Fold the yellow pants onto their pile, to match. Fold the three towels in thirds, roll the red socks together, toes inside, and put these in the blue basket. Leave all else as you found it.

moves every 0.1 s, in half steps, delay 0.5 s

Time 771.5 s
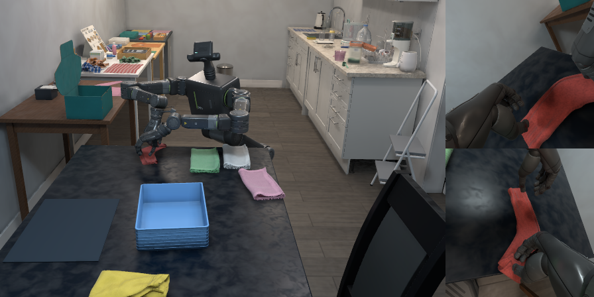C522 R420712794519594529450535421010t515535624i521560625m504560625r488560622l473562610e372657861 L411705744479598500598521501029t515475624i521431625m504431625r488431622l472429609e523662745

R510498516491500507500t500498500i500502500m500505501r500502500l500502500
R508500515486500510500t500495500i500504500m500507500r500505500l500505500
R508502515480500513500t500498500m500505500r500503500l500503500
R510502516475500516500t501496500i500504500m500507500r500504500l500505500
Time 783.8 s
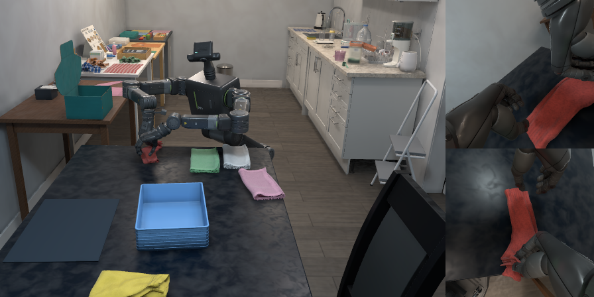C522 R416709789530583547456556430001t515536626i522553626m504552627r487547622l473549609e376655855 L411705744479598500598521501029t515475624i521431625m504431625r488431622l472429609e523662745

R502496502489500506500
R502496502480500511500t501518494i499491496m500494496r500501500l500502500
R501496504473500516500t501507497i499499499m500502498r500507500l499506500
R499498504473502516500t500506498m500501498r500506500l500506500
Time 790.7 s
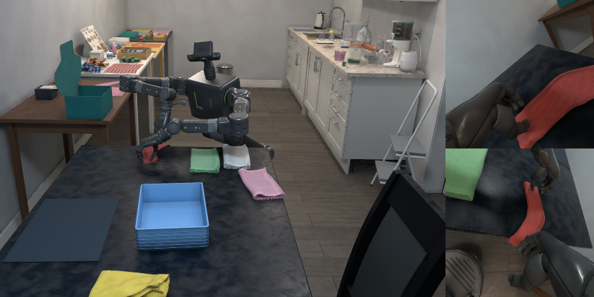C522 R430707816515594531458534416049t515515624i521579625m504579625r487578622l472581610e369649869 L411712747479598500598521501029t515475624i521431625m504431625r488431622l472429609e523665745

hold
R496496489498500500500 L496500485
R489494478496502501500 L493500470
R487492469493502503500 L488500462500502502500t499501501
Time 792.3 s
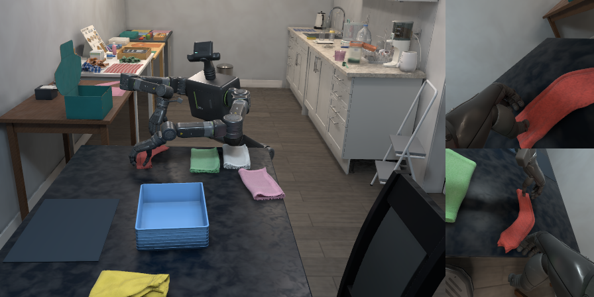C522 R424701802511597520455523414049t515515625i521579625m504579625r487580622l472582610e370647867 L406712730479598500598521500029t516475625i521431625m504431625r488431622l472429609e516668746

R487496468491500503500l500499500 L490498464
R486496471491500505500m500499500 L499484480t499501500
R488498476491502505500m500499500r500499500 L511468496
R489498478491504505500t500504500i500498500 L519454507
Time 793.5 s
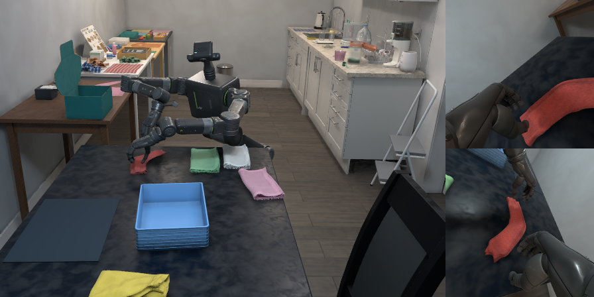C522 R416700784503600505451506413043t515519624i521576625m504577625r487578622l472580610e373648862 L408702719479598499598521503030t515476624i521431625m504431625r488431622l472429609e512665747

L514490514
hold
hold
R500498502 L500496502
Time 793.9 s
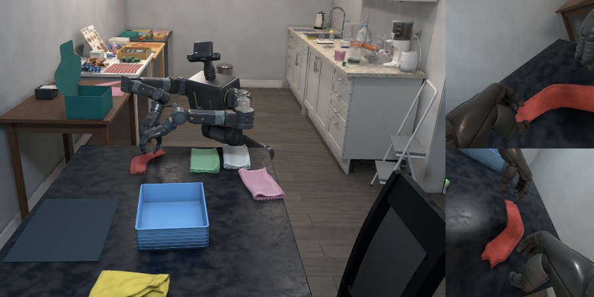C522 R415700781501600501451502413044t515517624i521577625m504576625r487578622l472579610e373648861 L420694729481598497597519515030t515476624i521431625m504431625r488431622l472429609e529657745

hold
hold
L499496504
L499496504
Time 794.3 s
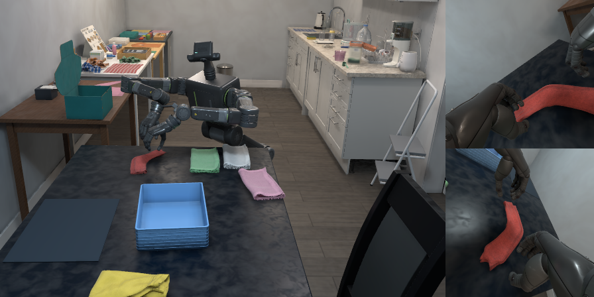C522 R415700780501600500451500413044t515517624i521576625m504576625r487578622l472579610e373648861 L424693732482598497597518517030t515476624i521431625m504431625r488431622l472429609e533655745

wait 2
R509504491500508502500t500501500r500499500l501499500 L474514484501512506500
R520512479500518502500t500500501e525498457 L449532465500524512500
R525520470500522502500t500504500i500498500m500499500 L435546453499532516500
R523518469500522500500t500501500i500499500r500499500 L435542451499532516500
R525516474500520500500t500504500i500498500m500498500 L435540453499532516500
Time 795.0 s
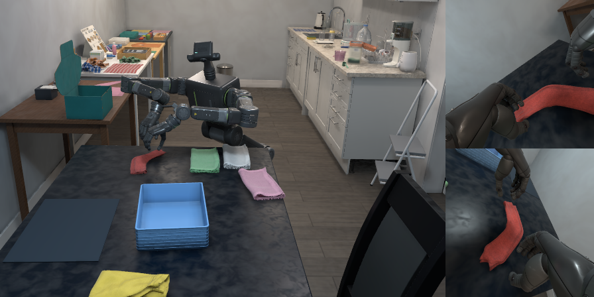C522 R415700780501600500451500413044t515517624i521576625m504576625r487578622l472579610e373648861 L424692732482598497597518517030t515476624i521431625m504431625r488431622l472429609e533655745

R522514475500520502500t500499500i501500500m500499500 L438538458497530516500
R515520484500514502500 L460534473498520512500
R507524495 L485528490
R502528502 L500522500
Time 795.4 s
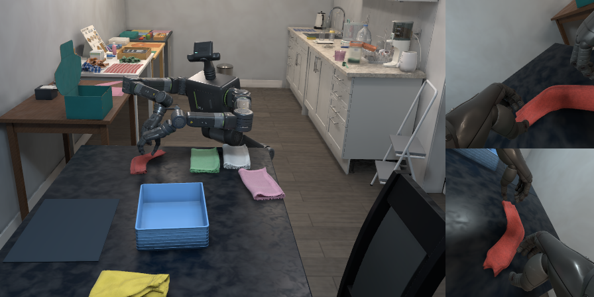C522 R418703777500600500443500418043t515518625i521576625m504576625r487577622l473578610e377648855 L415697726476597500597524504030t515475624i521431625m504431625r488431622l472429609e525662745

R501526504 L502520502
R500518502 L502514502
R500506502 L500508502
L500506502
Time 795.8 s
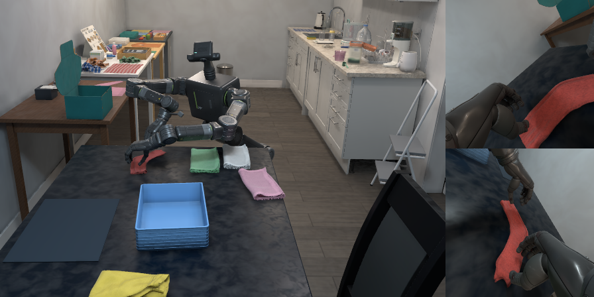C522 R422707771499600500433500426041t515519624i521575625m504575625r487576622l473578610e383651846 L403706718467594506593534486030t515475624i521431625m504431625r488431622l472429609e507672749

L502504502
L502502502
hold
hold
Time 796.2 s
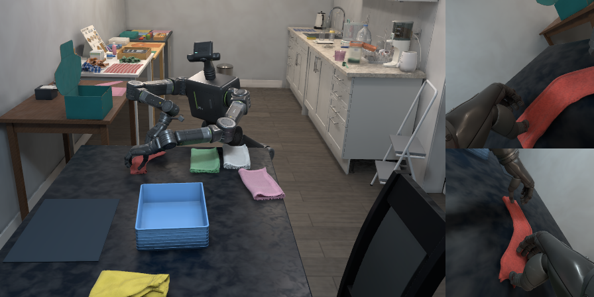C522 R422712771499600500432500426042t515518624i521575625m504575625r487576622l473578610e383654846 L403710717467594506593534485030t515475624i521431625m504431625r488431622l472429609e507674749

hold
hold
R500502502 Lt500501500
R500504502
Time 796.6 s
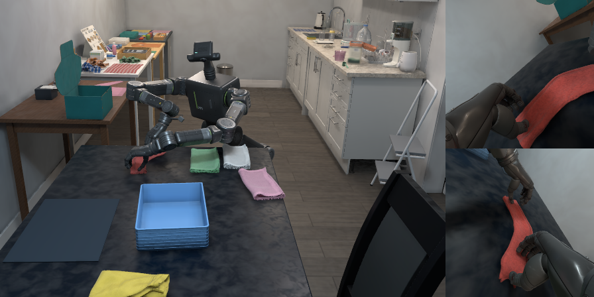C522 R422712771499600500433500426042t515518624i521575625m504575625r487576622l473578610e383654846 L403711717467594506593534485029t515475624i521431625m504431625r488431622l472429609e507675749

R500504502
R500502502
R499504504 Lt500502500
R500504502t500501500r500496500l500497500
R498504502t500507499i499497500m500498500r500494500l500493500
R496504499t501514497i499494499m500497499
R496504499t501518496i499491498m500496499r500496500
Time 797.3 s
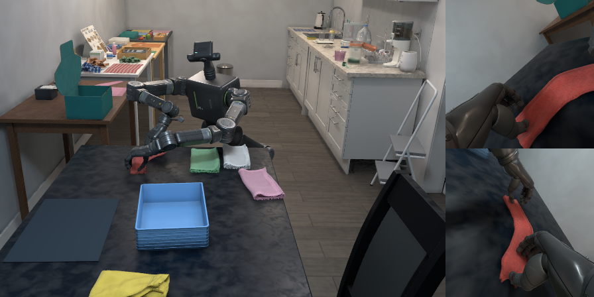C522 R422713771499600500433500426042t515518624i521575625m504575625r487576622l473578610e383655846 L403712717467594506593534485029t515475624i521431625m504431625r488431622l472429609e507675749

R496504499t501514497i500492499m500496499r500497500l500497500
R496502499i500494499m500496500r500497500 Lt500502501
R496502499t500504500i500495500m500496501r500497500l500497500
R496502499t500504499i500495499m500496500r500496500l500496500
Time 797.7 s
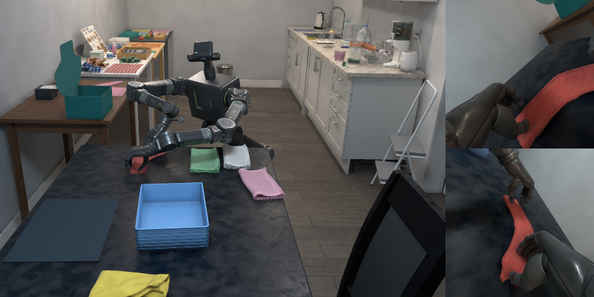C522 R422713771499600500433499426039t515520624i521574625m504574625r487573622l473575610e383655846 L403711717467594506593534485029t515475624i521431625m504431625r488431622l472429609e507675749

R496504499i500495500m500497500r500496500l500496500
R498504500t500504499i500495500m500496500r500496500l500496500
R498502500i500496500l500497500
R498502500t500504499r500497500l500497500
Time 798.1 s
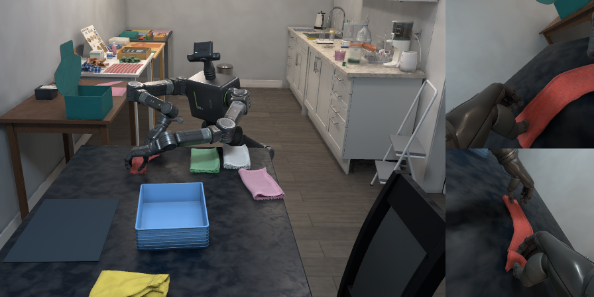C522 R421714770499600500432499426015t516537621i521566624m504569624r487568622l473570610e383655846 L403712717467594506593534485029t515475624i521431625m504431625r488431622l472429609e507675749

R496504497t500505499i500496499m500497500r500497500l500497500
R496504497
R496504497i500497499r500498500l500498500
R496502499t500506498i500496499m500499500r500498500l500498500
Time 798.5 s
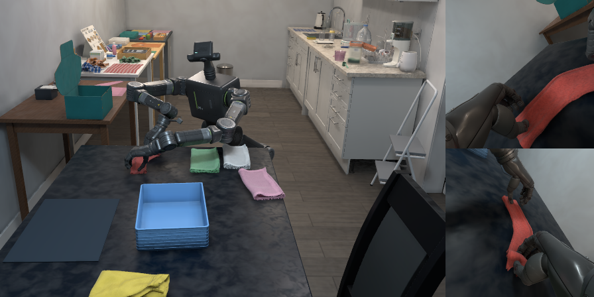C522 R420714769499600500432499426008t516540620i521561624m504564623r487564622l473566610e383655845 L403711717467594506593534485029t515475625i521431625m504431625r488431622l472429609e507675749

R496504499m500499500
hold
Rt500507498m500499500
Rm500499500r500499500l500499500
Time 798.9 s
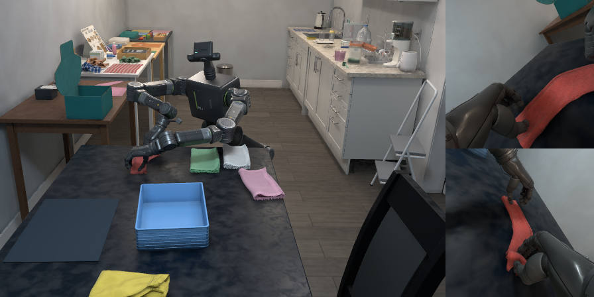C522 R419714768499600500432499426004t516540621i521559623m504560623r487560622l473562610e383656845 L403711717467594506593534485029t515475625i521431625m504431625r488431622l472429609e507675749

R500502502i500496499
Rm500498500
Lt500503500
Rt500507498i500495499r500499500
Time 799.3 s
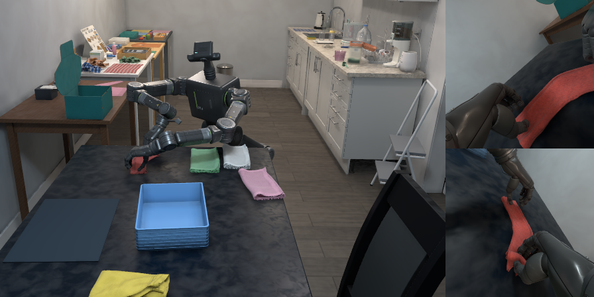C522 R419714768499600500433499426003t516541621i521558624m504559623r487558622l472560610e383656845 L403711717467594506593534485029t515475625i521431625m504431625r488431622l472429609e507675749

Rt500508498l500499500
hold
Ri500494498m500497499r500499500l500498500
Rt500509497m500497500
Rr500499500
Lt500501500
Rm500497499r500499500
Ri499493498
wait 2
Rt501510496r500499500l500499500
R499500504 Lt500501501
R498490502500500498500
R496480501
R494474499
R494472497501500496500
R491474492505500495500
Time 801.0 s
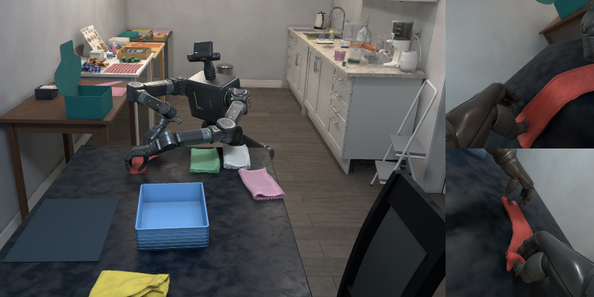C522 R419714767499600500433499426002t516541622i521558624m504558624r487555622l472557610e383656845 L403711717467594506593534485029t515475624i521431625m504431625r488431622l472429609e507675749

R487474490508500491500 Lt500502500
R487476490509500491500
R488480488509500491500
R484488483512500490500m500497499
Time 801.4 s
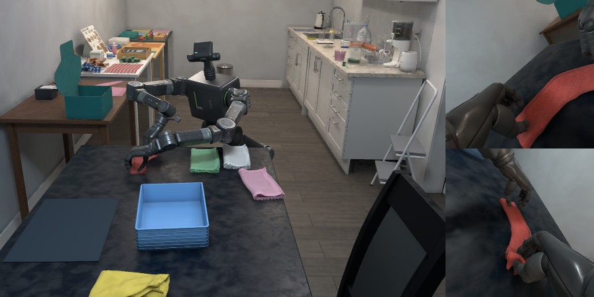C522 R418711767500600500433500426002t516541622i521558625m504558624r487554622l472556610e383654846 L403711717467594506593534485029t515475625i521431625m504431625r488431622l472429609e507675749

R479494478512500488500
R478498476512500488500
R478498476512500488500i500492498
R477498478512500488500
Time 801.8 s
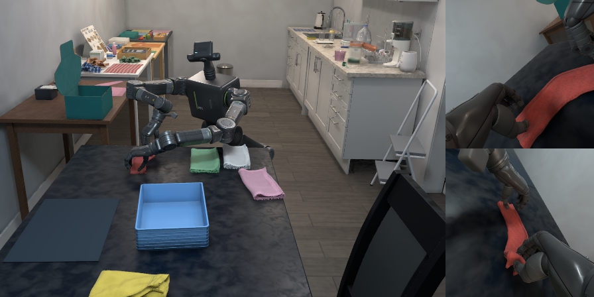C522 R416706765505600505433507426002t516541622i521558625m504558624r487554622l472556610e383653846 L403711717467594506593534485029t515475625i521431625m504431625r488431622l472429609e507675749

R479500480512500488500
R481504481512500488500t501511496m501497499r500499500l500499500e524502478
R484508483512500490500 Lt499501500
R486510486512500490500
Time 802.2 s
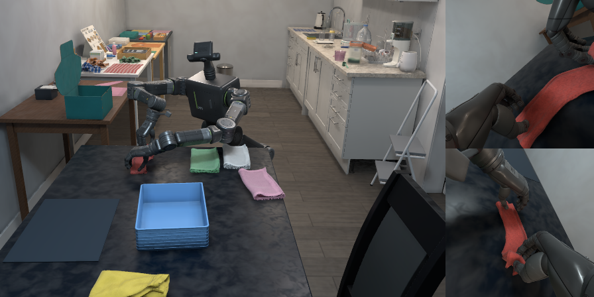C522 R413705761513598513434518427002t516541622i521558625m504557624r487554622l472556610e385653843 L403711717467594506593534485029t515475625i521431625m504431625r488431622l472429609e507675749

R486510488512500490500i499492497m500496499
R486510486510500489500
R489508490508500491500
R494504497505500495500r500499500
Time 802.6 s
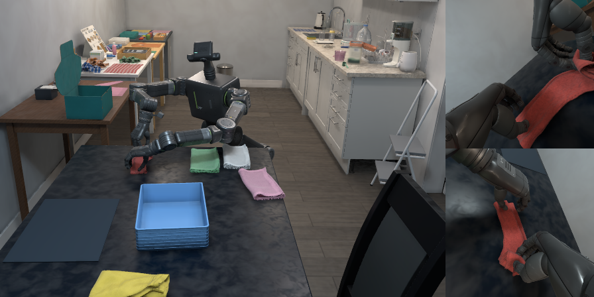C522 R409705757521595522436531430002t516541622i521558625m504557624r487554622l472556610e389654839 L403711717467594506593534485029t515475625i521431625m504431625r488431622l472429609e507675749

hold
Rl500499500
hold
hold
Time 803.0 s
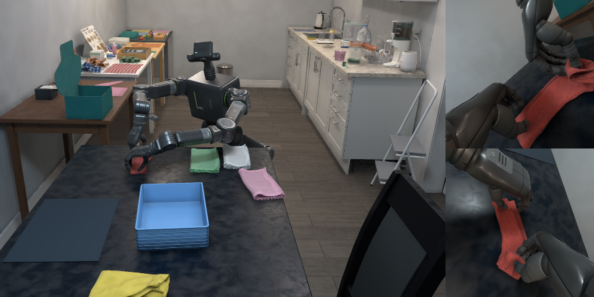C522 R406707753528591530439541433002t516541622i521558625m504557625r487553622l472555610e395655835 L403711717467594506593534485029t515475624i521431625m504431625r488431622l472429609e507675749

hold
hold
hold
Rt501512496 Lt500502500
hold
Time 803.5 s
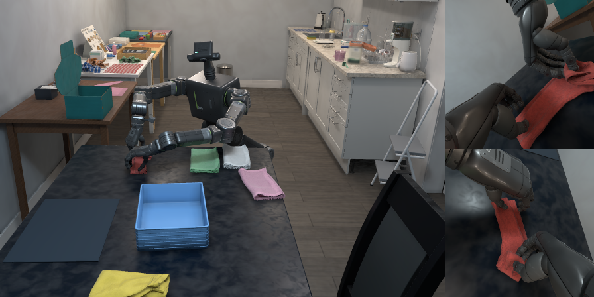C522 R406708753530590532440544434002t516541622i521558625m504556625r487553622l472554610e397656833 L403711717467594506593534485029t515475624i521431625m504431625r488431622l472429609e507675749

hold
R500496502498500502500t500511496
R498494500495500503500t500510497i500492498 Lt500501500
R496494499495500505500t500506498i500494498m500498499r500501500l500502500
R494496499495500505500t499498500i500499499m500502500r500506500l500506500
R494496497495500505500t499492501i500503500m500505500r500507499l499509500
R496496497495500505500i500502500m500503500r500507500l500506500
R496496497495500505500t499490501i500506500m500506500r500507500l501507500
R496496499495500505500t500495500i500503500m500503500r500504500l501503500
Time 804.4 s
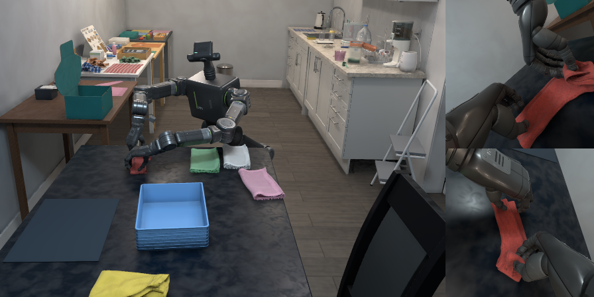C522 R405708752529591531439542433002t516541623i521558625m504557625r487553622l472554610e396656833 L403711717467594506593534485029t515475624i521431625m504431625r488431622l472429609e507675749

R492496497493500507500t500495500i500506500m500505500r500506500l500506500 Lt500501501
R493496495491500507500t500498500i500503500r500503500l500503500
R491496492491500507500t500496500i500505500m500505500r500506500l500505500
R491494492491500509500i500503500m500503500r500503500
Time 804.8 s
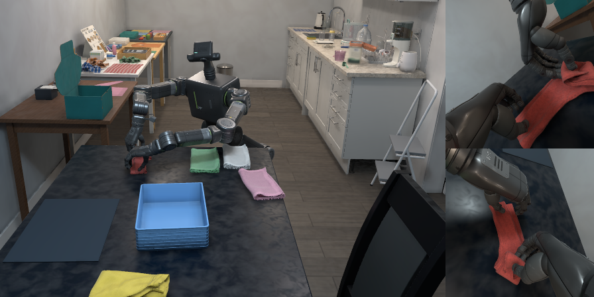C522 R404707751525593528438538432012t515534624i521560625m504560625r487560622l472562610e396655834 L403712717467594506593534485029t515475624i521431625m504431625r488431622l472429609e507675749

R491496492491500509500t500495500i500505500m500505500r500505500l500505500
R491496492491500509500i500503500m500502500r500502500l500503500
R489496492491500509500t500495500i500505500m500505500r500505500l500505500
R491494494491500509500i500503500m500503500r500503500l500503500
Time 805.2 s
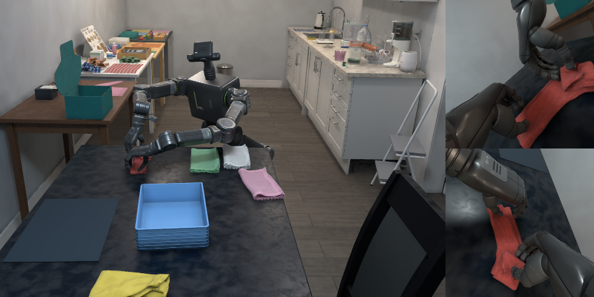C522 R403707750521595523436531430022t515528624i521566625m504566625r487566622l472568610e395655835 L403711717467594506593534485029t515475625i521431625m504431625r488431622l472429609e507675749

R494490499491500509500t500496500i500504500m500504500r500505500l500504500
R500486502488500510500r500503500
R503482505486500512500t500496500i500503500m500503500r500503500l500503500e488484510 Lt499502500
R503480505486500512500m500503500r500502500
